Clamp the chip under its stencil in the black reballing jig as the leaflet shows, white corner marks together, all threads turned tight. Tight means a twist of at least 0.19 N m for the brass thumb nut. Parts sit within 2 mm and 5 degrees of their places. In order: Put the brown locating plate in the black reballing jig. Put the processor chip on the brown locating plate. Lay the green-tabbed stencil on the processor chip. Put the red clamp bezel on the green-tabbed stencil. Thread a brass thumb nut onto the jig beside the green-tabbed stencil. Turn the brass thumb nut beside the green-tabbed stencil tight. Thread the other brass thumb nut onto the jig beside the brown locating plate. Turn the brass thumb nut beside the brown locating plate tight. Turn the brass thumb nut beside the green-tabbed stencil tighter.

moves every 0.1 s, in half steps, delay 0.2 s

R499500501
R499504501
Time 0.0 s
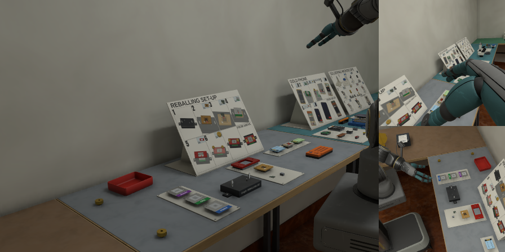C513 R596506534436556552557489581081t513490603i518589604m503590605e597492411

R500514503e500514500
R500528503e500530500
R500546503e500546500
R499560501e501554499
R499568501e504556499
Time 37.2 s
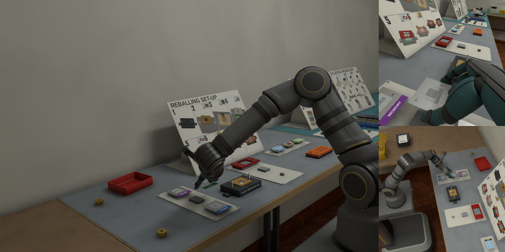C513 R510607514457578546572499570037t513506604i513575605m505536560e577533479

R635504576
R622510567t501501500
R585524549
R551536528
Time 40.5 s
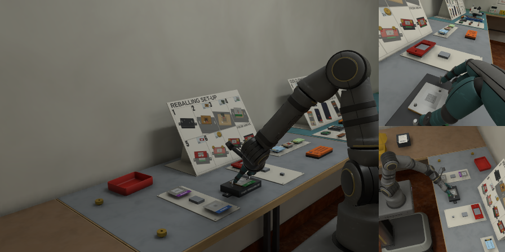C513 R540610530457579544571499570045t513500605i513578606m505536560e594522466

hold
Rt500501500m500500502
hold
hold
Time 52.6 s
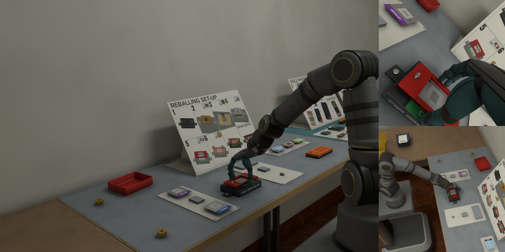C513 R538613532498600499430500571062t512502605i518576605m503576605e597521464

R410470399501420498500t501501500
R391488376501402498500
R384498369500394500500
R382500365500392500500
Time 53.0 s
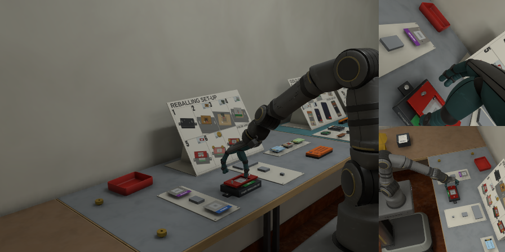C513 R531605524499600499416500554063t513501604i518576605m503576605e597520459

R382502365499390502500
R383500363499390502500
R383500363499390502500
R383500363499390502500
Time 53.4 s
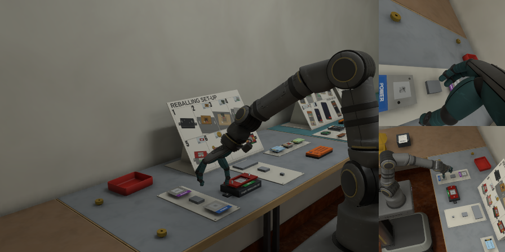C513 R513605503501600500400501500062t513502604i518576605m503576605e594522465

R383502366499392502500
R387502371499396502500
R400504385500408500500
R418504404502428501500
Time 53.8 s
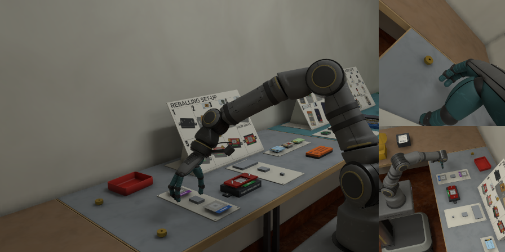C513 R494605482501600500418500443062t513502604i518576605m503576605e583529477

R444502433502452501500
R470500462501474503500
hold
hold
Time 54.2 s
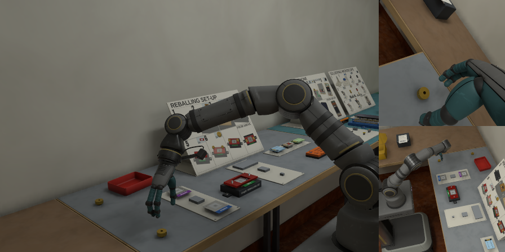C513 R480605465501600500451501413062t513502604i518576605m503576605e565541481

hold
hold
R502530494t500505500i500497500m500497500
R502560489t500507500i500491500m500491500
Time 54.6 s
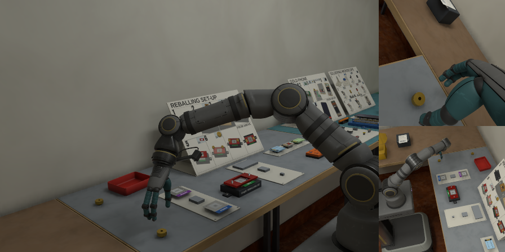C513 R478605463500600500455500411062t513502604i518576605m503576605e563543480

R502582489t500507500i500489500m500489500
R502580494t500506500i500495500m500495500
R502556497t500506500i500496500m500496500
R503530499t500503500i500499500m500500501
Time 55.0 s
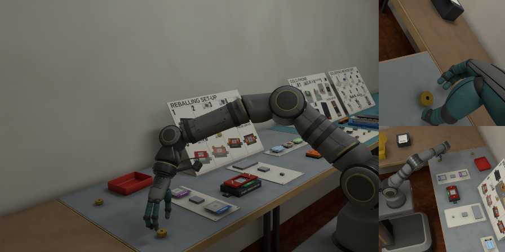C513 R478614462500600500455500411046t513509604i518567605m503567605e562544481

Rt500506500i500495500m500498500
R502502501t500500501i500499500m500499500
Rt500504500i500497499m500497499
Rt500499500i500501500m500499500
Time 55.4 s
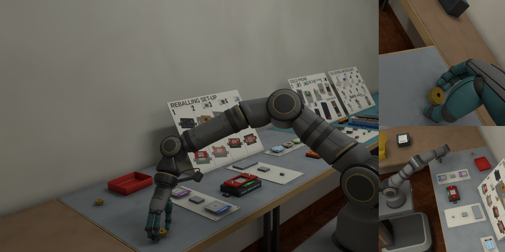C513 R478619461500600500455500411038t513514604i518564605m503566605e561547483

Rt500505500i500494500m500495500
Rt500509500i500489500m500490500
Rt500511500i500489500m500488500
Rt500502500i500499500m500499500
Rt500506498i499497499m500500499
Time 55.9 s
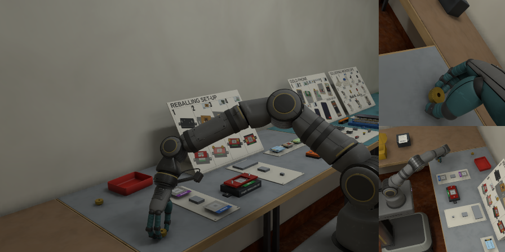C513 R478620461500600500455500411025t513520604i518556605m503558605e561547483

Rt501512496i499493497m500499498
R502484501t501514496i499491498m500496499
R502460501t501513496i500490497m500496499
R509432511m500495499
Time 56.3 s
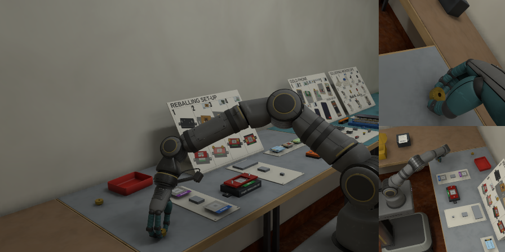C513 R478619461500600500455500411019t513524604i517555605m503556604e561547483

R524410531t501513497i500489497
R550416561
R579442593t502515496m501495499
R600472615t502517495i499489496m501494498
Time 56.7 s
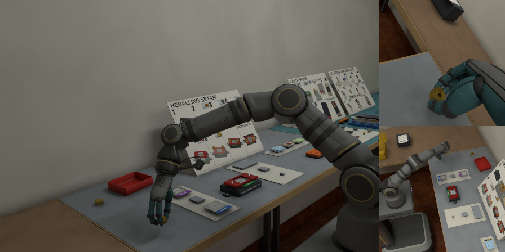C513 R480609464500600500455500411018t513524604i518554605m503555605e564543482

R612490630
R617498634m500494498
R617500637
R617500637
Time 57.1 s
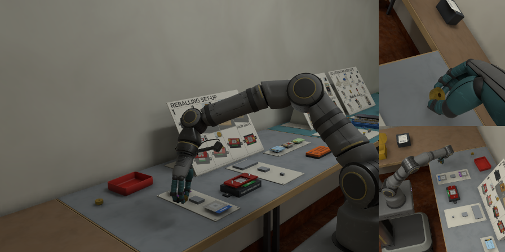C513 R497604484499600500455500411018t512524604i518554605m504554605e578536486

R615500636499498497500
R615500636499482497500
R617500634499454497500
R617502637501424498500
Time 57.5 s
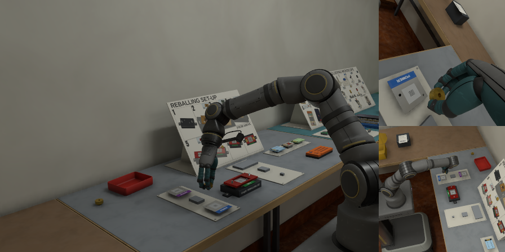C513 R513604502499600500455500411017t512524604i518554605m503554605e586535488

R617502637500400500500
R604502620498400499500
R580502592499420497500
R556502563499442497500
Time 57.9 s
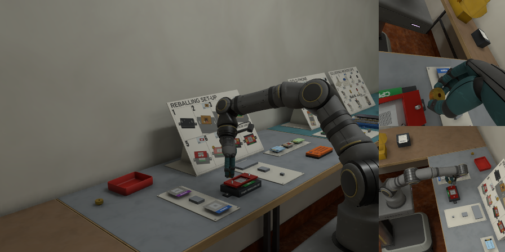C513 R531604523499600500493500400017t512524604i518554605m503554605e588543497

R541502546501456498500
R536506539499462497500e478524507
R534506538499464497500e459508489
R530510538501466498500e454504483
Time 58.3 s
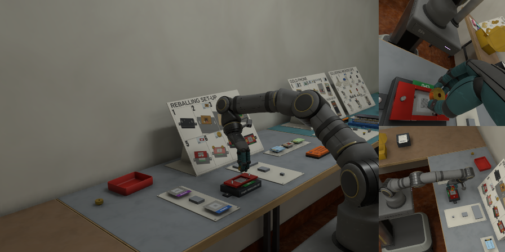C513 R541604534499600500526500404017t512524604i518554605m503554605e585551502

R526516533503468499500e463502487
R517516524503476499500
hold
R505506506
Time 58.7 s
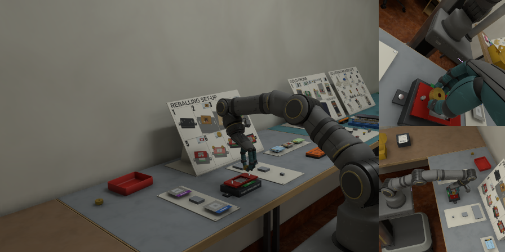C513 R545606540500600500544500410017t512524604i518554605m503554605e579552500

R502502501500498500500
Rt503517495i499489497
hold
R500500500
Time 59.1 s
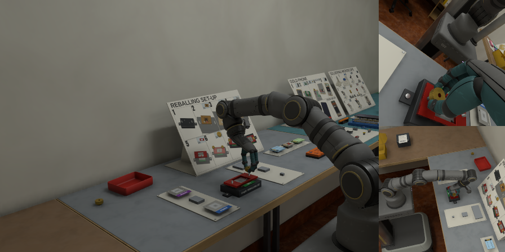C513 R546607541500600500547500412017t513524604i518554605m503554605e578553500

R503504499
R504510501
R504512501
R503512499
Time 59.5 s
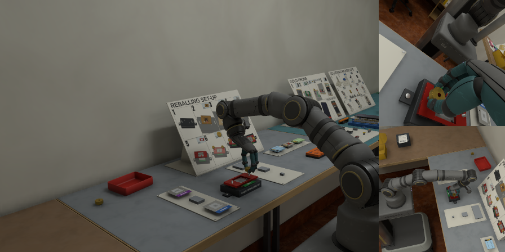C513 R546608541500600500547500412017t514524604i518554605m503554605e578553500

R500508500
R500504500
hold
hold
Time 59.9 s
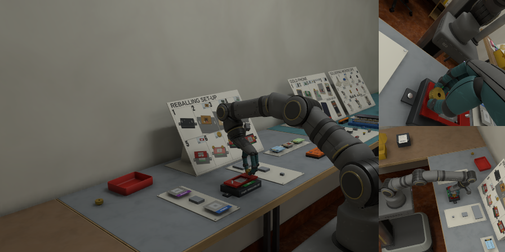C513 R547610541500600500547500412017t514524604i518554605m503554605e578553501

R500500500500522500500
R500500500500546500500
R500500500500586500500
R500500500502616501500
R500500500502638501500
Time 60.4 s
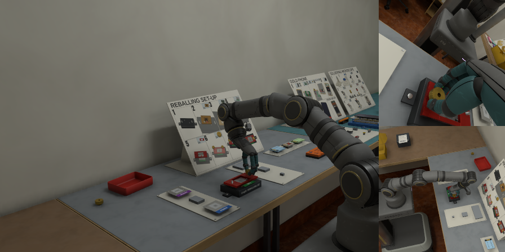C513 R547610541500600500540500408017t513524604i518554605m503554605e579553501

R500500500500648500500
R497500501499652502500
R497500501499654502500
R497500501499654502500
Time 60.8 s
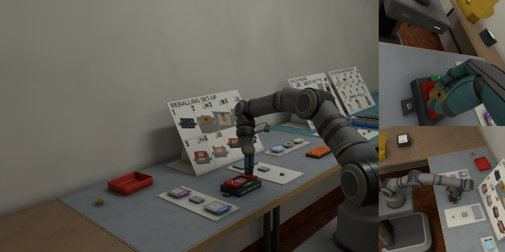C513 R547610540500600501474501403017t513524604i518554605m503554605e588547500

R497500501499652502500
R499500502499652502500t500517494
R499500502502650501500
R499500502500646500500
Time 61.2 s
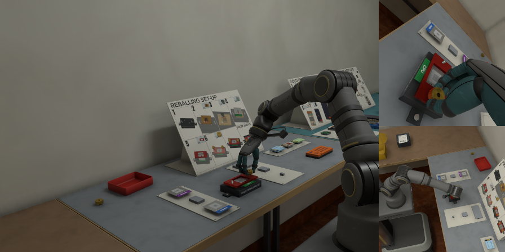C513 R546610540500600500407500464017t514523605i518554605m503553604e598530485

R501500503500638500500
R501500503502616501500
R501500503502594501500
R501500503503572499500
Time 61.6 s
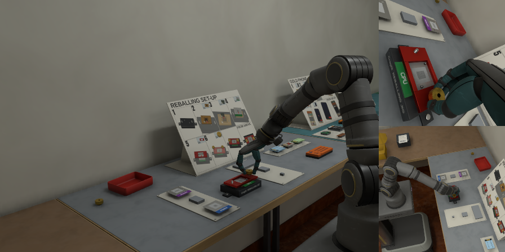C513 R546610540500600499409501541017t513523604i518553605m503553605e597523469

R501500503500560500500
R499500504500552500500
R499500502500548500500
R499500502500548500500
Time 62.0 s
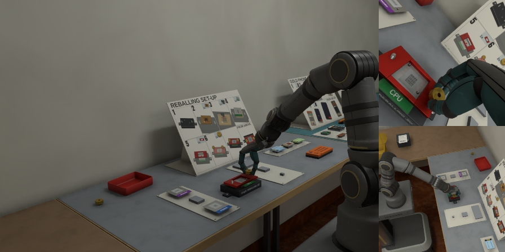C513 R546610540500600500430500572017t513524604i518554605m503553605e596521464

R499500502500548500500
R501500503500548500500
R501500503500548500500
R501500503500548500500
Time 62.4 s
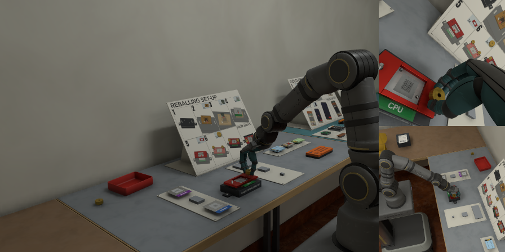C513 R546610540500600500451500587017t513524604i518553605m503553605e594521462

R499500504502552501500
R499500504502560501500
R499500504502572501500
R499500504500596500500
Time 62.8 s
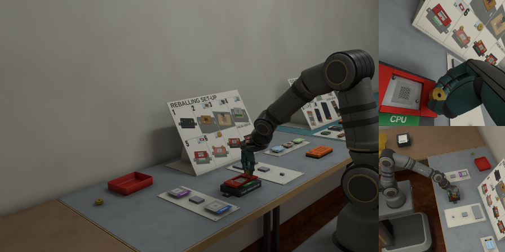C513 R546610540500600499475501597017t512524604i518554605m503554605e591521460

R502500504500618500500
R502500504501636498500
R502500504501646498500
R501500503500652500500
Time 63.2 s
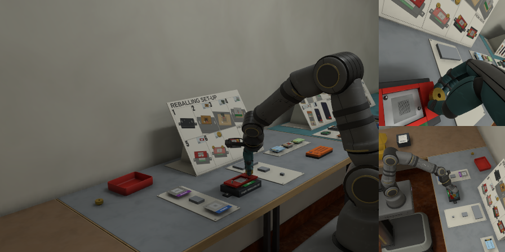C513 R546610541499600499521501598017t512523604i518553605m503553605e585523461

R502500501500654500500
R502500501499654502500
R502500501497652501500t505518495i499491497
R500500500497652501500
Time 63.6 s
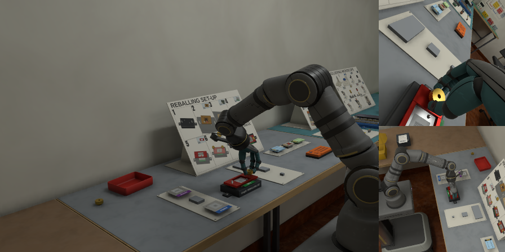C513 R546610541500600501585500552017t511523604i518552605m503553605e570531468

R500500500497652501500
R500502500499652502500
R500502500498644503500
R500500500498604503500
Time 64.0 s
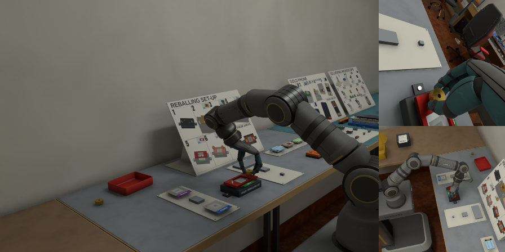C513 R547610541501600501593500462017t512524604i518554605m503554605e561549484

R500500500496560502500
hold
hold
hold
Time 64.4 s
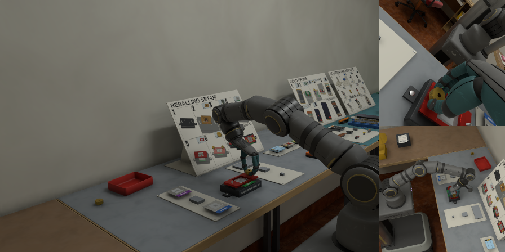C513 R547610541501600501561500420017t513524604i518554605m503554605e563553490

hold
R500500500500494500500t501508498i500494498m500497499
R500500500500486500500t500499500i500499500m500499500
R499500502502470501500i500501500m500501500
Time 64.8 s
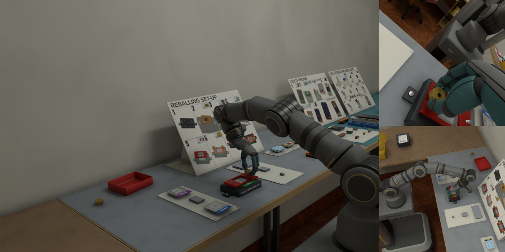C513 R547610541500600500558500419017t514524604i518554605m503554605e563554491

R501498503502452501500t500499500i500502500m500502500
R501496503500420500500t500498500i500502500m500503500
R499490502500390500500t500497500i500502500m500503500
R499484502500368500500t499495500i500505500m500506500
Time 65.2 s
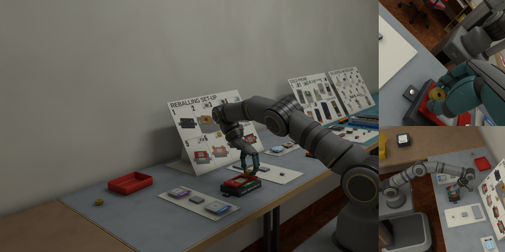C513 R547610541500600500568500426021t514522604i518556606m503555605e562553489

R500482500500358500500m500504500
R500480500500354500500
R498482499501352498500
R498486499501352498500
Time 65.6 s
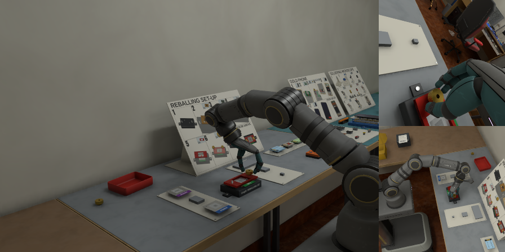C513 R547608541499600500600501491031t513518604i518561606m503561605e563540475

R498492499501352498500
R498498499501354498500
R497500498500354500500
R498500496500356500500
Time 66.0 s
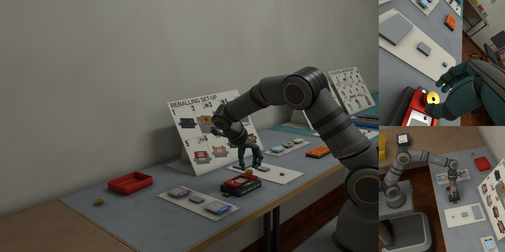C513 R547606541500600500582500557032t513517604i518562606m503561605e571530466

R499500497500360500500
R499498497500374500500
R501498498501392503500
R502498501501410503500
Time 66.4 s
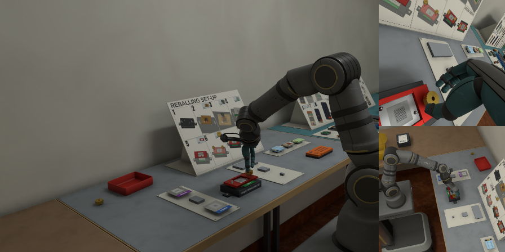C513 R546606541501600499517501599032t513517604i518562606m503561605e586522460

R502498504501422503500
R502498504502428501500
R502498504502428501500
R501498503502424501500
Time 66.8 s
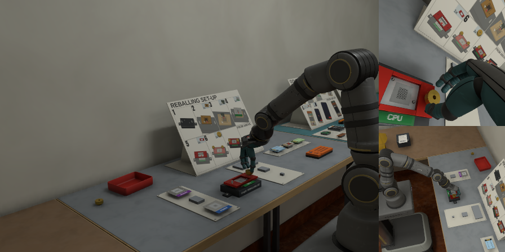C513 R546607540501600499462501593032t513517604i518562606m503561605e594521459

R501498503502414501500
R499496502501396503500
R498496503501378503500
R498496503501364503500
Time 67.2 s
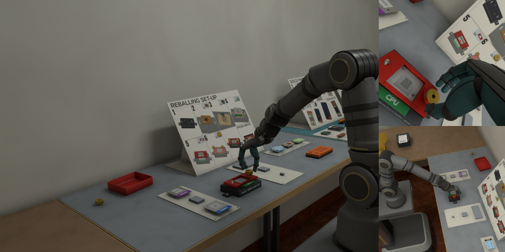C513 R547607540501600500425501566032t513517604i518562606m503561605e595521464

R499498502501356503500
R502500501499354502500
R503502499497352501500
R504502501498352499500
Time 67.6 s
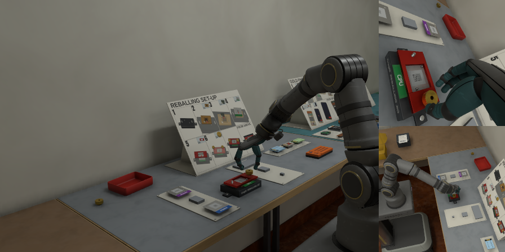C513 R546606541501600501400501510032t513517604i518562606m503561605e593525474

R504502501498354499500
R504506501498354499500
R502512501498356499500
R502516501498356499500
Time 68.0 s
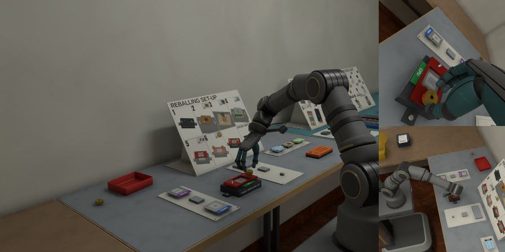C513 R546606540500600501431500428032t513517604i518562606m503561605e588539493

R501516503501360498500
R500514500501378498500
R500512500501398498500
R500510500499416497500
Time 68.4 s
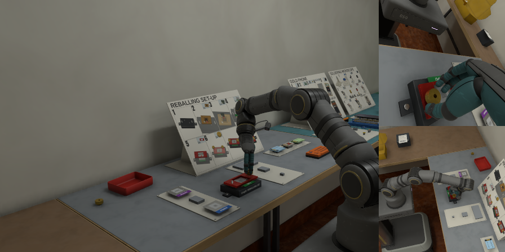C513 R547608541499600500493500400032t513517604i518562606m503561605e581548499

R500508500499428497500e494514505
R499504502501448498500e508510510
hold
hold
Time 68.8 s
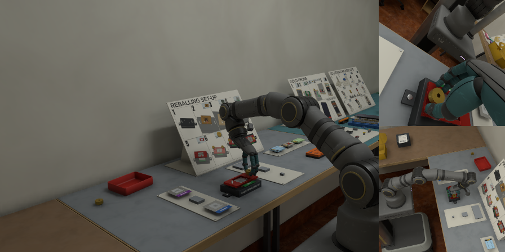C513 R547610541500600500543500410032t513517604i518562606m503561605e576553499

hold
R500500500
hold
Rt500506500i500494500m500495500
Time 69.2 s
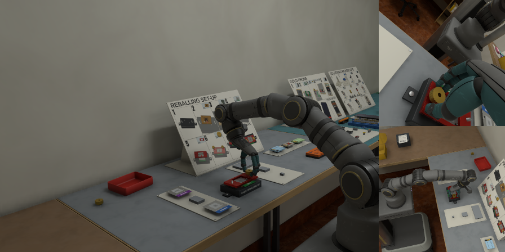C513 R547610541500600500555500416032t513517604i518562606m503561605e577553500

hold
Ri500493500m500495500
Rt500505500i500494500m500495500
Ri500498499m500495500
Rt500502500i499496499m500499500
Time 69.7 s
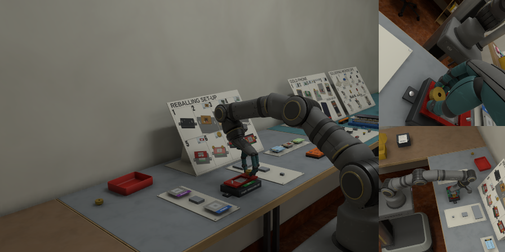C513 R547610541500600500555500416021t513522605i518556606m503556605e577553500

Rt500508497i499492497m501498498
Rt501512496i499489497m501497498
R500500500500510500500i500490497
R500498500500530500500t501512497i500489497m500495499
R500498500500560500500
R500500500499594502500
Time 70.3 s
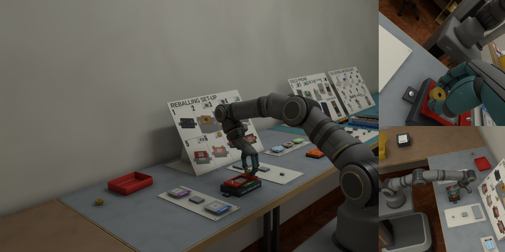C513 R547610541500600500553500415018t513524604i518554605m504555605e578553500

R500500500499620502500t501513496
R500500500499638502500t502514496i498489497m500495498
R498498499500644500500t502516495i498488496
R498498499500646500500t502517495i498487496
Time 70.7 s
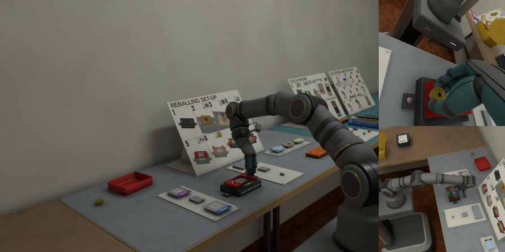C513 R547610541500600501506501400018t513524604i519554606m503554605e582552502

R497498501499646502500
R497498501499646502500
R499498502499646502500
R499500502500646500500
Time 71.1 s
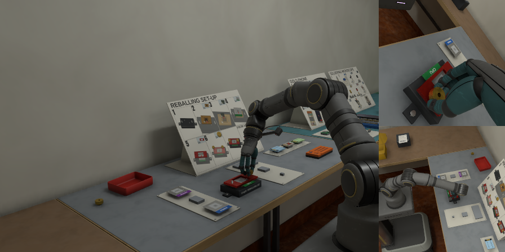C513 R547610540500600500433501425017t514524604i518554606m503553605e593541496

R498500503500646500500
R498500503502646501500
R499500504502636501500
R501498503502622501500
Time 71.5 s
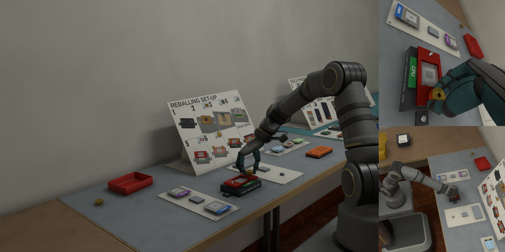C513 R546610540501600499400501496017t514523605i518553606m503553605e598529482

R501498503502600501500
R501498503502580501500
R501500503502564501500
R501500503500554500500
